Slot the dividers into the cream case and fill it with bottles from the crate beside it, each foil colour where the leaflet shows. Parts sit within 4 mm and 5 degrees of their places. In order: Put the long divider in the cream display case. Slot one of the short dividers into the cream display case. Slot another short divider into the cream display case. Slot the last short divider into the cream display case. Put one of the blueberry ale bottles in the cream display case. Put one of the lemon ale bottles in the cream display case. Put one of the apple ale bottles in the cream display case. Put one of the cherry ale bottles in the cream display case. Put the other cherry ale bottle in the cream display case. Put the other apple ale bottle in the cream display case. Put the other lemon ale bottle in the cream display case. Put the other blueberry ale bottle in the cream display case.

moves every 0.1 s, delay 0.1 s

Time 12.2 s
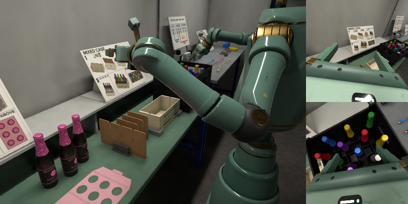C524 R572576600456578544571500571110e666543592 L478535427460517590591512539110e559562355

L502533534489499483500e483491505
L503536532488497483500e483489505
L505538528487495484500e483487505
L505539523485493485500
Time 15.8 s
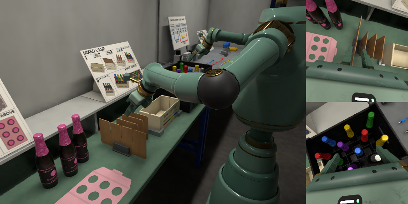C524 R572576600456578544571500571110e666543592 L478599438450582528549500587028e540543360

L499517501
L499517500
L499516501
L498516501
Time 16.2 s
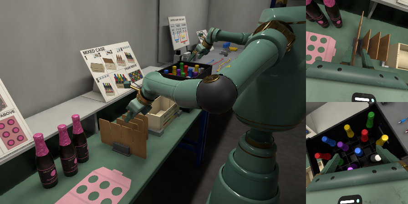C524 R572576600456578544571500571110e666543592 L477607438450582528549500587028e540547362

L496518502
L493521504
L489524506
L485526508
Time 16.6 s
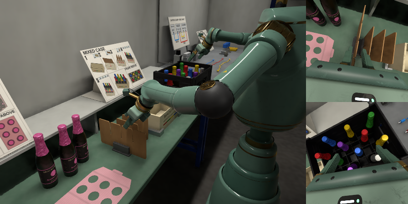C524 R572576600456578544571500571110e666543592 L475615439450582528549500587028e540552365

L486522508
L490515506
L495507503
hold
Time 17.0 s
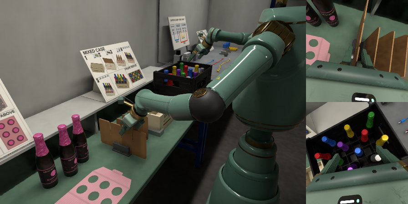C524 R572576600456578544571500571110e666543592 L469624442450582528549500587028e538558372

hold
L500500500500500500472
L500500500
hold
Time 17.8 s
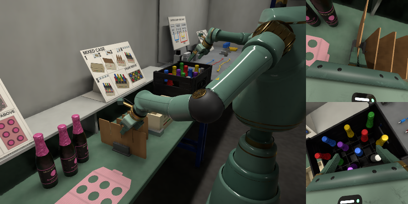C524 R572576600456578544571500571110e666543592 L469625443450582528549500587002e538559372

L500471500
L500461499
L500454499
L500449500
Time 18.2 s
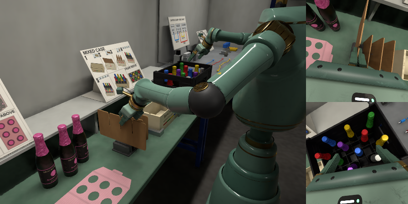C524 R572576600456578544571500571110e666543592 L469611442450582528549500587002e537554369

L501446503500501500500
L503448506500503500500
L508461514500509500500e494484500
L513480525500515500500
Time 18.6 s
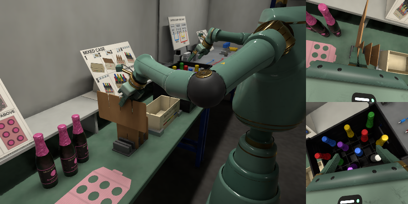C524 R572576600456578544571500571110e666543592 L470589444450581530552500585002e535545367

L517493530500518500500
L518498532500519500500
L518499531501519500500
L518499531501519499500
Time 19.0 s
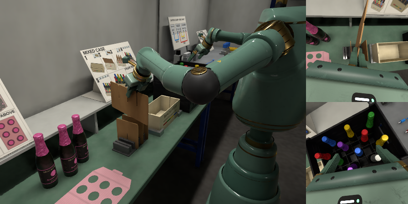C524 R572576600456578544571500571110e666543592 L477586457460582542573501568002e533544370

L518499531500519500500
L519499531500519500500
L519500530500518500500
L519499530500518500500
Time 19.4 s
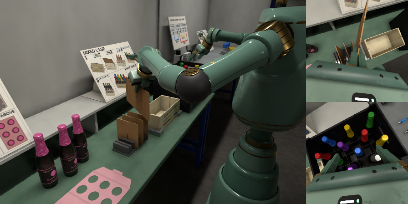C524 R572576600456578544571500571110e666543592 L485586471474582551590501545002e530546376

L519500530500519500500
L518500530501519500500
L518499529501518500500
L519499529500518500500
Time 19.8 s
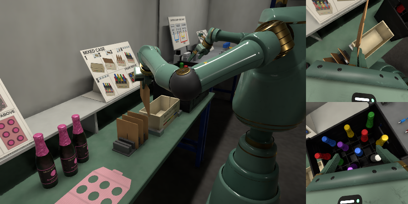C524 R572576600456578544571500571110e666543592 L493586484489582557598501518002e526548385

L519499529500519500500
L519499529500519500500
L519499528500518500500
L519499528500518500500
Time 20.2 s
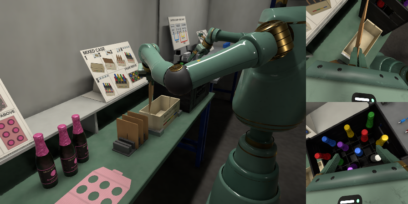C524 R572576600456578544571500571110e666543592 L500586496504582557600501492002e523549396

L519500528500519500500
L519503528500519500500
L517509525500516500500
L514519521500514500500
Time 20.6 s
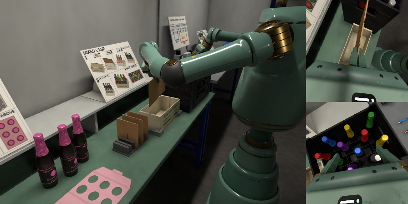C524 R572576600456578544571500571110e666543592 L510587510522582553592500462002e521548410

L510521514501510500500
L505519506
L501511501500501501500
hold
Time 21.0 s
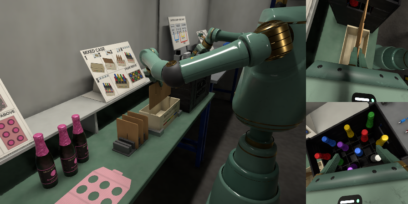C524 R572576600456578544571500571110e666543592 L513596515528582550587500451002e522551419

L500500500
hold
L501500499500500500504
L501504499
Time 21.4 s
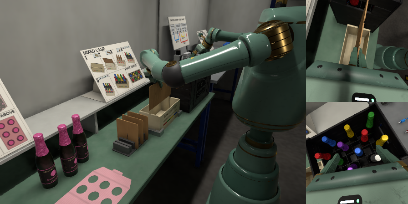C524 R572576600456578544571500571110e666543592 L513596515528582550587501451002e522551419

L501510500500500499500
L501514501
L500515500
L500520500
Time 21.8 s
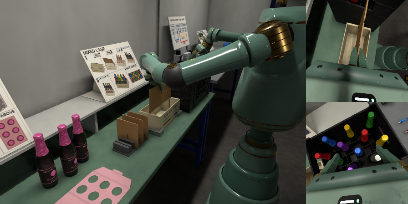C524 R572576600456578544571500571110e666543592 L513601515529582550587500451003e523553420

L501527500
L501533500
L500537499
L500535499
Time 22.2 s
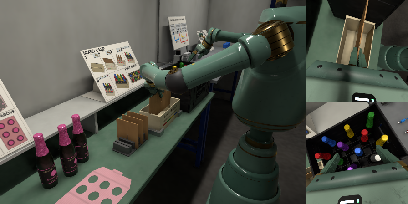C524 R572576600456578544571500571110e666543592 L513612515529582550587500450003e525558421

L500529499
L501522500
L500516500
L500509500
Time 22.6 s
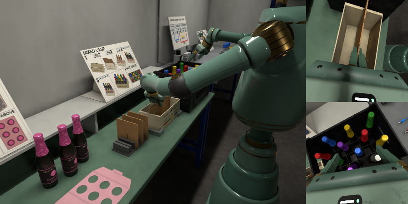C524 R572576600456578544571500571110e666543592 L513626515529582550587500451003e529563424

hold
hold
hold
L500502499500500500526
hold
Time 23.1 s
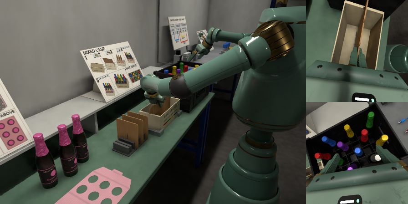C524 R572576600456578544571500571110e666543592 L513627515528582550587500451003e529564425

hold
hold
L500496500
L500488500
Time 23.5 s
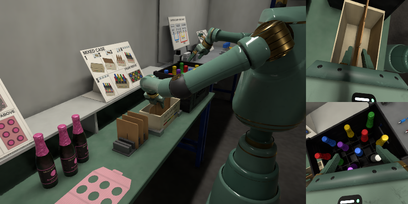C524 R572576600456578544571500571110e666543592 L513627515528582550587500451029e529564425

L500478500
L500467499
L501463499
L501470500
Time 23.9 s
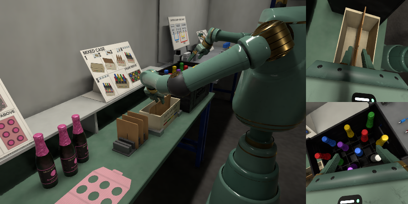C524 R572576600456578544571500571110e666543592 L513618515528582550587500451029e527560422

L500481500
L500491500
hold
hold
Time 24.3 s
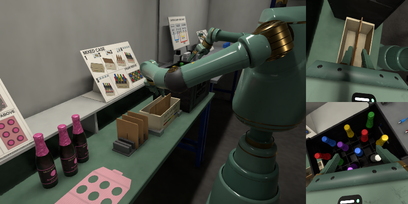C524 R572576600456578544571500571110e666543592 L513609515528582550587500451029e524556421

hold
L501499500
L502497502502500500500
L503494505505500499500
L504490508508500499500e499501495
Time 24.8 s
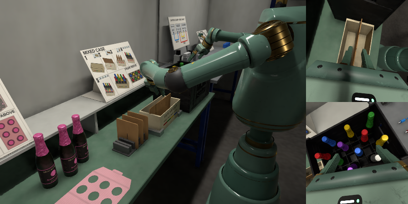C524 R572576600456578544571500571110e666543592 L514608516529581552587501451029e524557420

L505485511511500499500e498497492
L506480513514499498500e497496491
L506475514516498496500e498496489
L505471514518496495500e498496488
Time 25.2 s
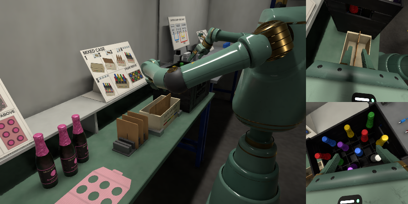C524 R572576600456578544571500571110e666543592 L515603520530572563587507451029e524556418

L504467515520494495500e498495486
L501464513521492494500e497494485
L497461510521489493500e498495483
L492460506520486492500e498494482
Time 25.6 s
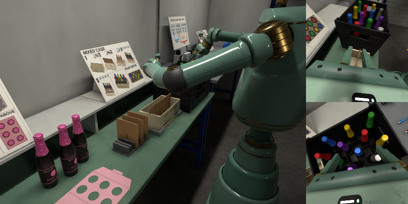C524 R572576600456578544571500571110e666543592 L517587527527545585593512464029e523553412

L486463501518483491500e499494481
L479468496516479490500e499493481
L473475490513477489500e500494480
L469484484509475488500
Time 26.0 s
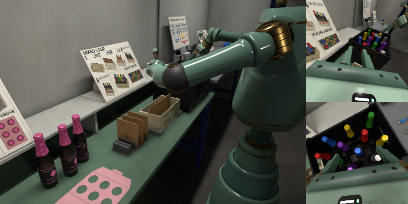C524 R572576600456578544571500571110e666543592 L509572527505519598600504494029e522550404

L467494477504473487500e502494480
L468504471500472487500e502492480
L471515465495472487500e502492481
L475523460491474488500e502492483
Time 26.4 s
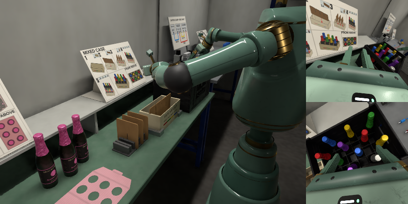C524 R572576600456578544571500571110e666543592 L495571516469518593593485534029e522547395

L481530456488476488500e503492483
L488534452485478488500e503493484
L495534451483480489500e503493485
L501533452482483489500e503494487
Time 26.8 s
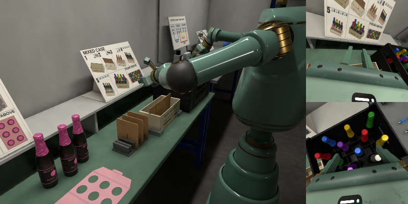C524 R572576600456578544571500571110e666543592 L488582499447538575575479563029e523543387

L506530453482486490500
L510527457482489491500
L511522462484492492500
L511517468486494493500
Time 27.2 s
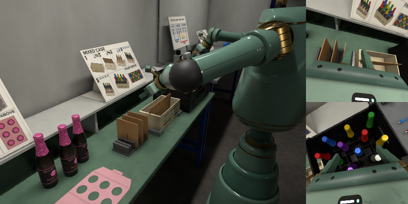C524 R572576600456578544571500571110e666543593 L491597477441566547555491583029e525541382

L510512475489495495500
L507508482492497496500
L504504490496498497500
L502501496498499499500
